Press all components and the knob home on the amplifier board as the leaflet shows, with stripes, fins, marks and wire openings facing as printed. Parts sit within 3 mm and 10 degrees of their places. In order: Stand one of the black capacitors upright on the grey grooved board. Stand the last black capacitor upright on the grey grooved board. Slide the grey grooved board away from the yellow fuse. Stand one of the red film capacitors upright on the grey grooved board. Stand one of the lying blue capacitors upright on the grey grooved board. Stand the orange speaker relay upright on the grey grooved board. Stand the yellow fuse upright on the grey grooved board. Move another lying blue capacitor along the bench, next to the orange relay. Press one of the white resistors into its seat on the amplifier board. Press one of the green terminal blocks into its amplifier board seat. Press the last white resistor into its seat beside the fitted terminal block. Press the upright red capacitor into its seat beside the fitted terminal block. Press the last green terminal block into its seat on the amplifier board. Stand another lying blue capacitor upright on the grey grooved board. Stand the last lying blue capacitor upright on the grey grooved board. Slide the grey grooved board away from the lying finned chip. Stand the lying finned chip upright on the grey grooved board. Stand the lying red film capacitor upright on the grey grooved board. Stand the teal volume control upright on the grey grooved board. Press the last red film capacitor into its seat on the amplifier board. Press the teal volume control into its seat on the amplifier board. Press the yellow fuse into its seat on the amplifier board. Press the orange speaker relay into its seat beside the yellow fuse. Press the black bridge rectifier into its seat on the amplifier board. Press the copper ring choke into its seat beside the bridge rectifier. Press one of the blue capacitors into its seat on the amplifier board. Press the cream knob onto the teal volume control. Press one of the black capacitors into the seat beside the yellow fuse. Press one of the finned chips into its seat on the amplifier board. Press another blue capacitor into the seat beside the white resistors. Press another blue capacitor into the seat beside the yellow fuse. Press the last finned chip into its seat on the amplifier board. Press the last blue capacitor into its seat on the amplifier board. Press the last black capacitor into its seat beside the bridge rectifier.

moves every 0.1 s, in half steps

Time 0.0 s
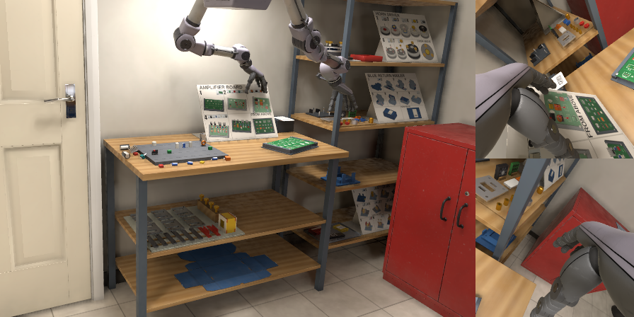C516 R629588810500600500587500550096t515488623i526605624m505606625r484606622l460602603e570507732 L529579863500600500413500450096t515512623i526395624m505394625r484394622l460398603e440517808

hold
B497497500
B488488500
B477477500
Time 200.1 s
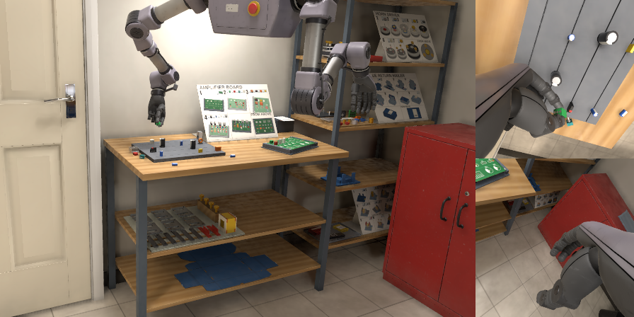C516 R619569694492598480557521579060t515509625i524584626m505584625r486585622l464584610e560554633 L418607761500543410498410457000t515464624i521444625m505455563r488457555l472459551e402504742

B500500443
B500500437
B500500432
B500500427
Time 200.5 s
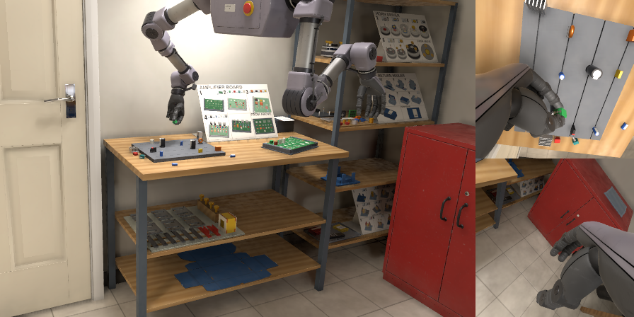C516 R621569673488598482572521567060t515509625i524584626m505584625r486585622l464584610e552554625 L438607778482543412490410458000t515464624i521444625m505455563r488457555l472459551e416504761

B500500423
B500500418
B500500416
B500500416
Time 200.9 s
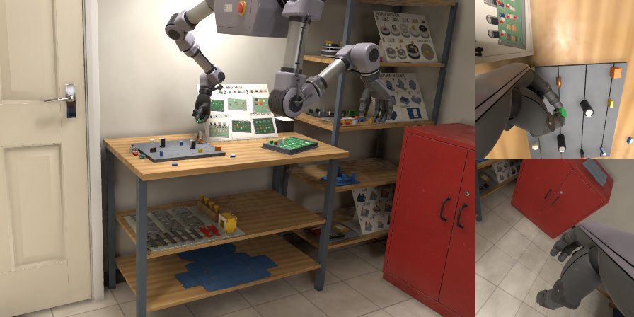C516 R619569652485598485584521551060t515509625i524584626m505584625r486585622l464584610e541554618 L461607792465543417481410461000t515464624i521444625m505455563r488457555l472459551e439504781

B500500413
B500500414
B500500414
B500500414
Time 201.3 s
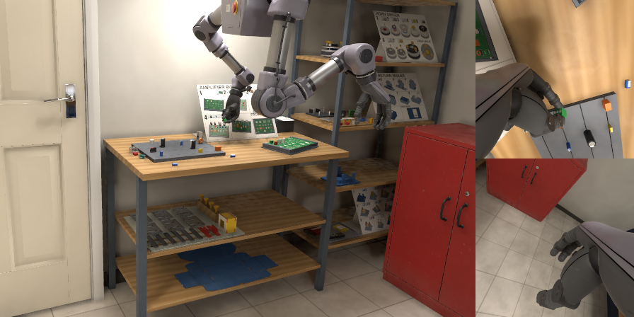C516 R609569624481598490594521525060t515509625i524584626m505584625r486585622l464584610e526554613 L496607802443543430471410468000t515464624i521444625m505455563r488457555l472459551e469504797

B500500418
B500500422
B500500426
B500500430
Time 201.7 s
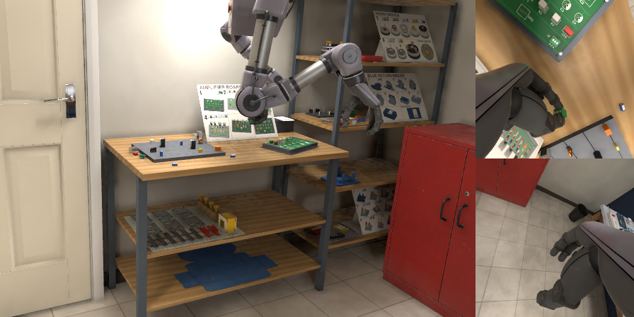C516 R597569605480598494598521505060t515509625i524584626m505584625r486585622l464584610e512554612 L523607803430543444465410474000t515464624i521444625m505455563r488457555l472459551e499504804

B500500435
B500500439
B500500446
B500500453
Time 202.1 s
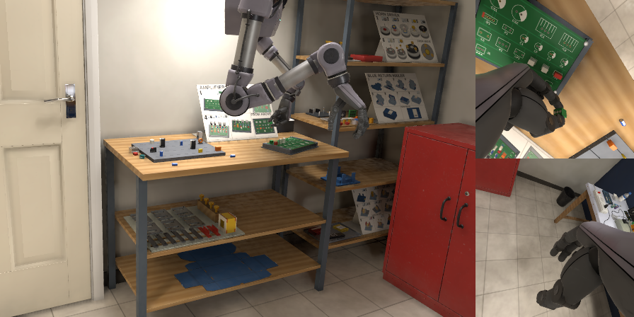C516 R582569590479598498597521485060t515509625i524584626m505584625r486585622l464584610e501554614 L550607799420543459461410482000t515464624i521444625m505455563r488457555l472459551e523504805

B500500461
B500500467
B500500477
B500500484
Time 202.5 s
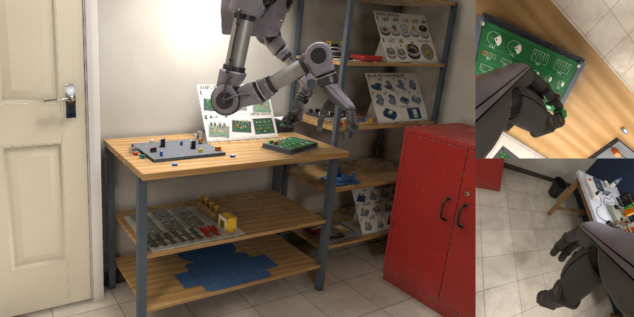C516 R573569584479598500595521476060t515509625i524584626m505584625r486585622l464584610e495554615 L562607795416543467459410486000t515464624i521444625m505455563r488457555l472459551e535504803

hold
hold
hold
hold
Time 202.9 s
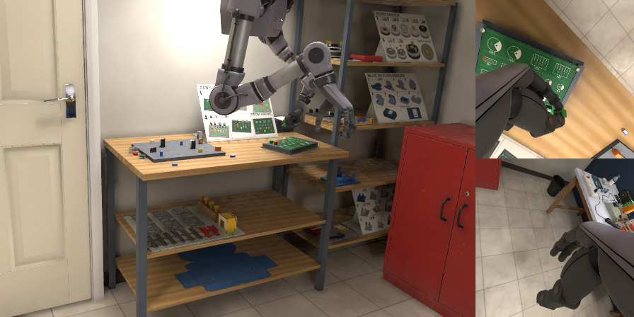C516 R572569583479598500595521475060t515509625i524584626m505584625r486585622l464584610e495554616 L563607794416543468459410486000t515464624i521444625m505455563r488457555l472459551e537504803

hold
L503502505508490502500
L509504511516476504500
L513506518525464506500
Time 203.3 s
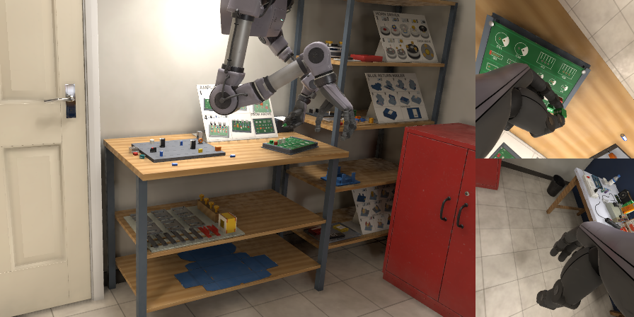C516 R572569583478598500595521475060t515509625i524584626m505584625r486585622l464584610e495554616 L564608796419544462463411475000t515464624i521444625m505455563r488457555l472459551e537504803

L516508523530456508500
L519512528538448510500
L522514533546438510500
L524514540552432509500
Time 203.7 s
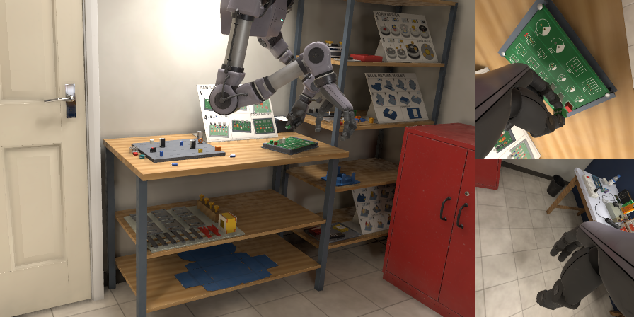C516 R572569583478598500595521475060t515509625i524584626m505584625r486585622l464584610e495554616 L568610801431550448483419444000t515464624i521444625m505455563r488457555l472459551e537508801

L522512545553430508500
L522512545554428505500
L519512547554426505500
L516510546553428503500
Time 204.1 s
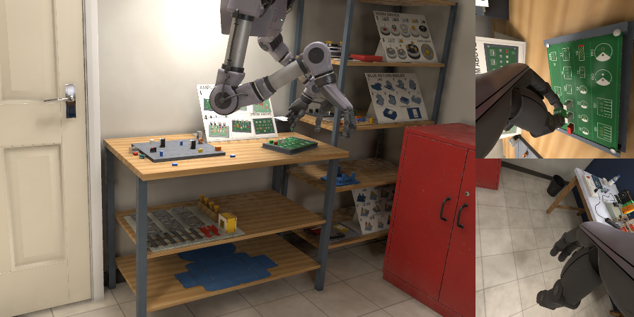C516 R572569583478598500595521475060t515509625i524584626m505584625r486585622l464584610e495554616 L574614811461572442529450419000t515464624i521444625m505455563r488457555l472459551e538512799

L513508548555428502500
L509506550558428500500
L506504550558430500500
L504502549557432498500
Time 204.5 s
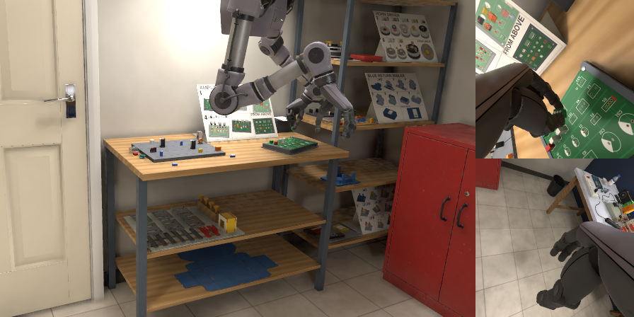C516 R572569583478598500595521475060t515509625i524584626m505584625r486585622l464584610e495554616 L577615822486591462570482431000t515464624i521444625m505455563r488457555l472459551e539516797

L502498546555434498500
L498496540549440496500
L494496534543452498500
L495502526536462497500
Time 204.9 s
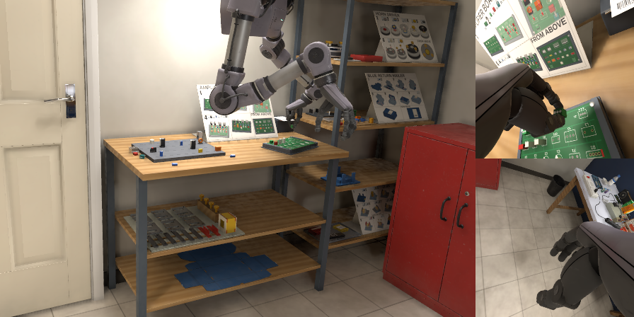C516 R572569583478598500595521475060t515509625i524584626m505584625r486585622l464584610e495554616 L577615832497600492592500460000t515464624i521444625m505455563r488457555l472459551e541520794

L495508519528470497500
L497514511518482499500
L499514505507492500500
L500510500
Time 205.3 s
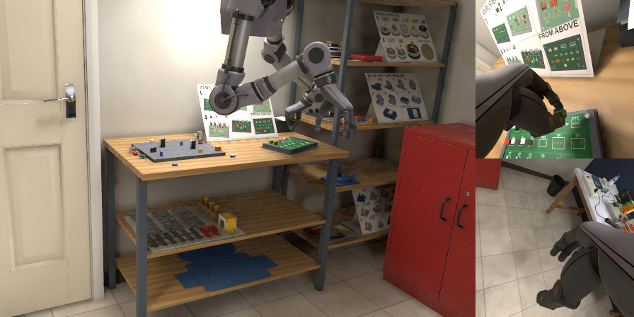C516 R572569583478598500595521475060t515509625i524584626m505584625r486585622l464584610e495554616 L576618834498600502596503472000t515464624i521444625m505455563r488457555l472459551e543524791

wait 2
L500500500
L500502500
L501512502501506502500
L503522501499512503500
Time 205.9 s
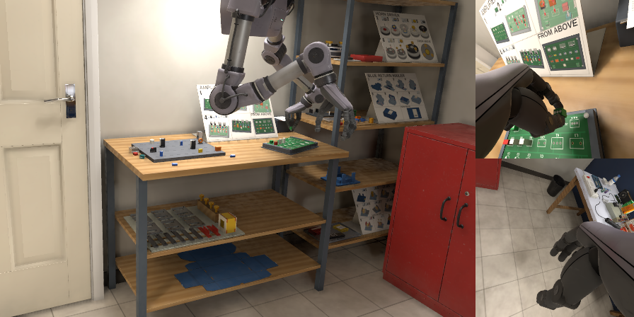C516 R572569583478598500595521475060t515509625i524584626m505584625r486585622l464584610e495554616 L576618834498600502596503471000t515464624i521444625m505455563r488457555l472459551e543526789

L502532499498510501500
L500532500500506500500
L500532500
L502526499
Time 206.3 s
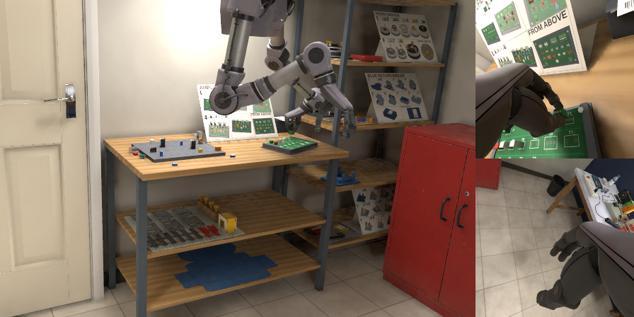C516 R572569583478598500595521475060t515509625i524584626m505584625r486585622l464584610e495554616 L576625834497600501594504465000t515464624i521444625m505455563r488457555l472459551e547532783

L500518500
L498512501
hold
L500504500
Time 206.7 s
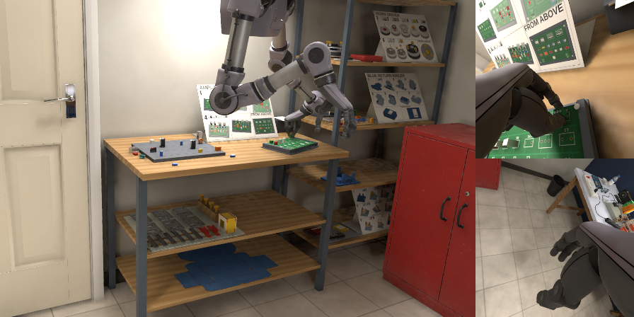C516 R572569583478598500595521475060t515509625i524584626m505584625r486585622l464584610e495554616 L576628834497600501594504465000t515464624i521444625m505455563r488457555l472459551e550534780

L500504500
L499506498
L498506497
L498508497
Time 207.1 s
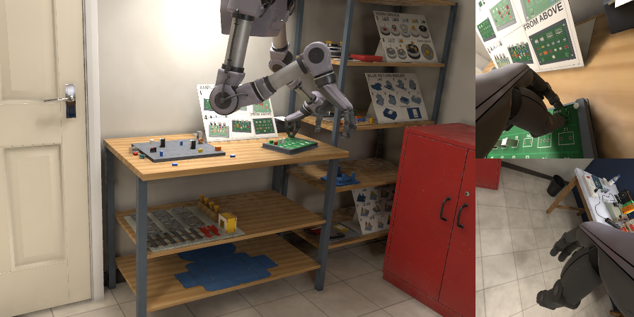C516 R572569583479598500595521475060t515509625i524584626m505584625r486585622l464584610e495554616 L576629834497600502594504465000t515463624i521444625m505455563r488457555l472459551e551534780

L498508497
L498510497
hold
hold
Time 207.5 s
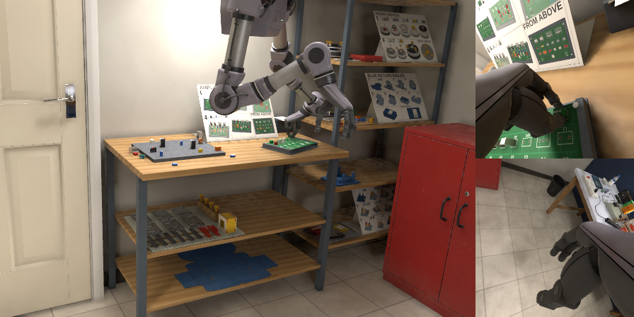C516 R572569583479598500595521475060t515509625i524584626m505584625r486585622l464584610e495554616 L576629834497600502594504465000t515463624i521443625m505455563r488457555l472459551e551535779

L495506496
hold
hold
L497508495t506479492i498523490
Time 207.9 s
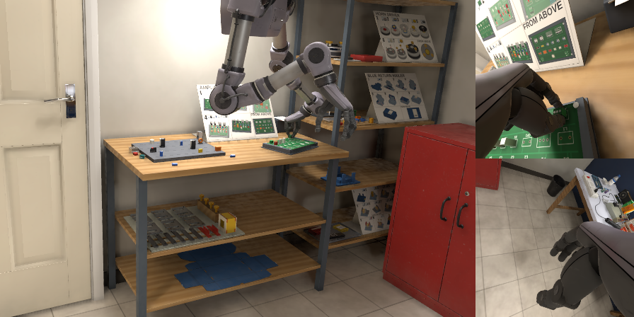C516 R572569583479598500595521475060t515509625i524584626m505584625r486585622l464584610e495554616 L576629834497600502594504465000t515463624i521444625m505455563r488457555l472459551e551535779

L497512495t506477491i498524488
L496514493
L495516491
L495514491
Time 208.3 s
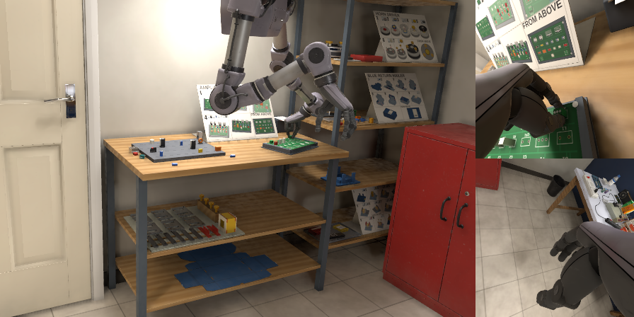C516 R572569583479598500595521475060t515509625i524584626m505584625r486585622l464584610e495554616 L576630834497600502594504465000t515463624i521444625m505455563r488457555l472459551e552535778

L494518490
Lt503477491i498523489
hold
hold
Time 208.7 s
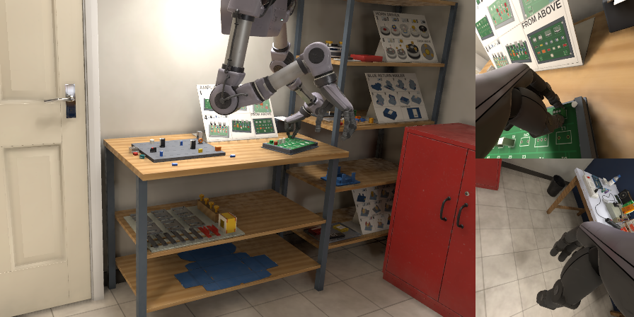C516 R572569584479598500595521475060t515509625i524584626m505584625r486585622l464584610e495554616 L577630834497600502594503465000t514463624i521443626m505455563r488457555l472459551e552535778

L493516488
L495510491
L498504497t503483494i499518492
L498502497t501494498i500506498
Lt500500499i500499500
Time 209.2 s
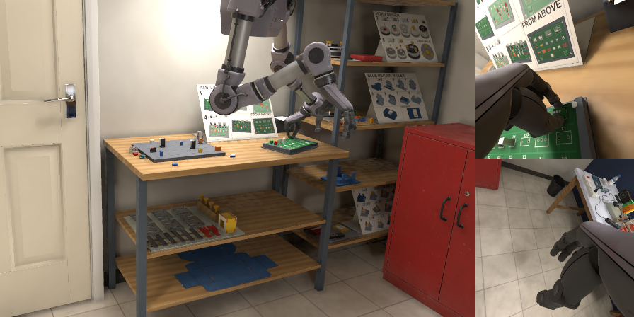C516 R572569583479598500595521475060t515509625i524584626m505584625r486585622l464584610e495554616 L577630834497600502594503465000t514463624i521443626m505455563r488457555l472459551e552535778

Lt500501500
hold
Lt500501500i500499500
Lt500503500i500497500
Lt500505500i501496500
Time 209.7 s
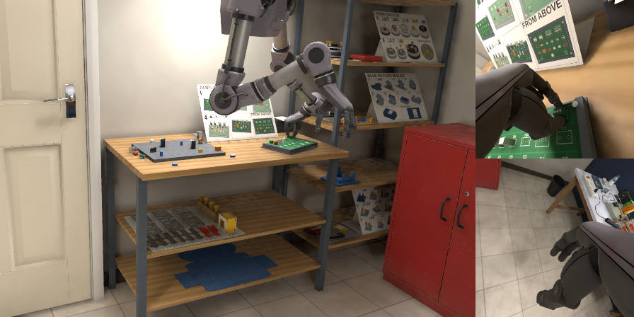C516 R572569583479598500595521475060t515509625i524584626m505584625r486585622l464584610e495554616 L576630834497600502594504465003t514465623i522440626m505455563r488457555l472459551e552535778

Lt499505500i500496499
Lt499505500
L500502500t499505501i500499500
Li500500501
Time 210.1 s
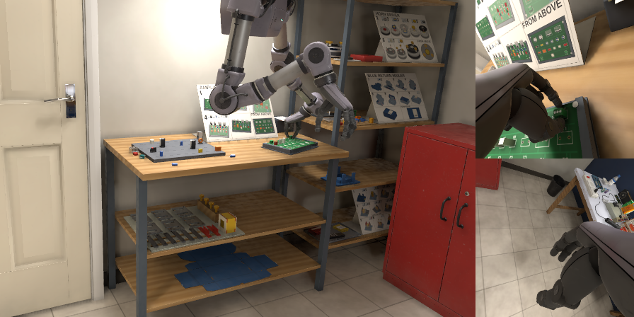C516 R572569583478598500595521475060t515509625i524584626m505584625r486585622l464584610e495554616 L576630834497600502594504465007t513468623i522437625m505455563r488457555l472459551e552535778

hold
Li500501500
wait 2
L502494499
L502486499t501504501
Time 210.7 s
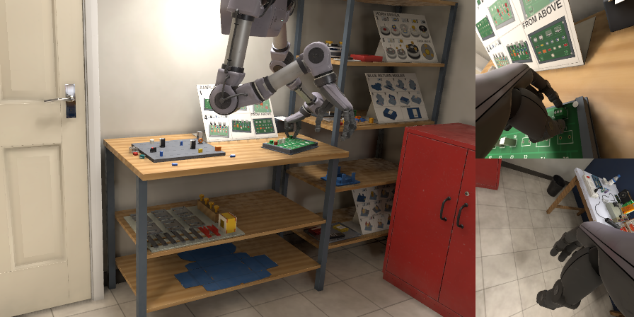C516 R572569583478598500595521475060t515509625i524584626m505584625r486585622l464584610e495554616 L576630834497600501594503465009t513470624i522438626m505455563r488457555l472459551e552535779

L500472500t501501501m500501502r500501502l500501502
L499458503t501499500m500501506r500502506l501502505
L499442503t501498500r500503507l501502506
L498432501m500500506r500502506l500502505
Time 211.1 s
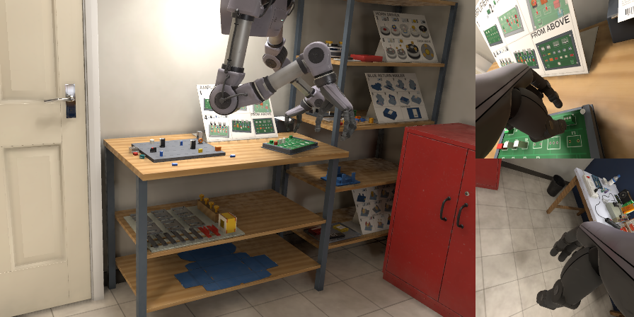C516 R572569583478598500595521475060t515509625i524584626m505584625r486585622l464584610e495554616 L576620834497600502594504465008t514470624i522438626m505456568r489460562l473462556e544529786

L499450498m500500506r500501505l500501503
Lr500500503l500500502
Lm500500503
L500500500l500500501
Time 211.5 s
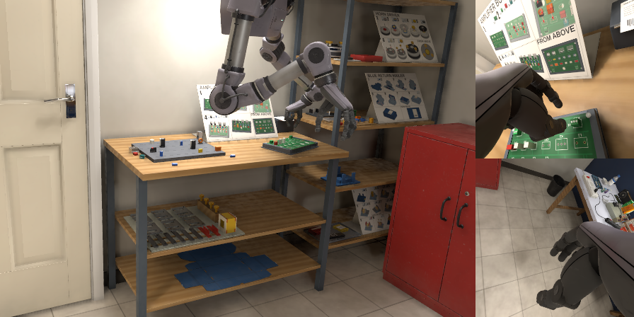C516 R572569583478598500595521475060t515509625i524584626m505584625r486585622l464584610e495554616 L576615834497600502594504465008t515470624i522438626m505456574r489460565l473462559e541522792

hold
Lt500504501i500494502
Lt500517503i502480503
Lt500531501i503467501
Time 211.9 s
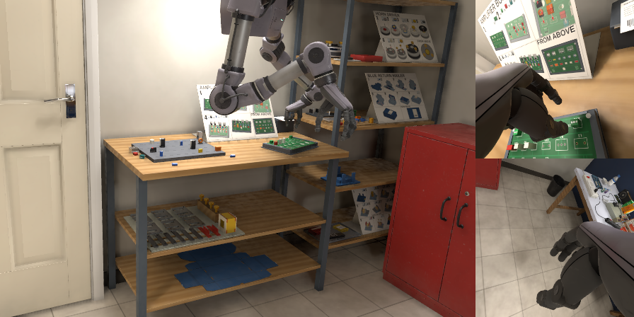C516 R572569583478598500595521475060t515509625i524584626m505584625r486585622l464584610e495554616 L576615834497600502594504465018t514475626i523429628m505456574r489460565l473462559e541522792

Lt500536498i503466497r500500501
Lt500526496
Lt501513497
hold
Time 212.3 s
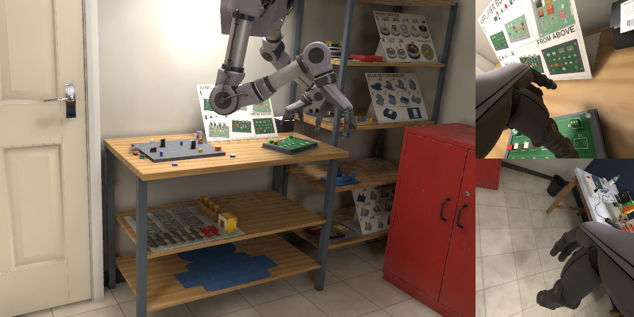C516 R572569583478598500595521475060t515509625i524584626m505584625r486585622l464584610e495554616 L576615834497600502594504465070t515511623i526396625m505456574r489460566l473462559e541522792

hold
L500486500t500498501i500502501
L500470500498500501500t500494501i500505501
L499462494494506501500t500491501i499508501
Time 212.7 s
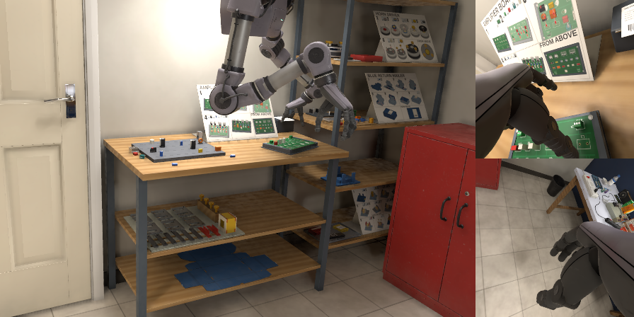C516 R572569583478598500595521475060t515509625i524584626m505584625r486585622l464584610e495554616 L576611834496600501593504465065t515508624i525400626m505456574r489460566l473462559e540519795

L495470484486514504500t500489501i499509500
L492486470478522506500t500490500i499510499
L489502462471528506500i499510494
L487512454466532506500i500510490
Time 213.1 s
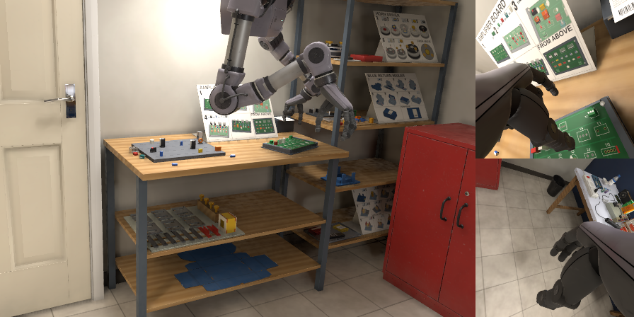C516 R572569583478598500595521475060t515509625i524584626m505584625r486585622l464584610e495554616 L574609827492599485586499449046t516496625i524414622m505456574r489460566l473462559e539511800

L484516449462538506500t500499496i500509487
L481516441457544507500t500495492i500509489
L479516433451550508500t500492488i499509494
L472514426446558507500t500490487i499510498
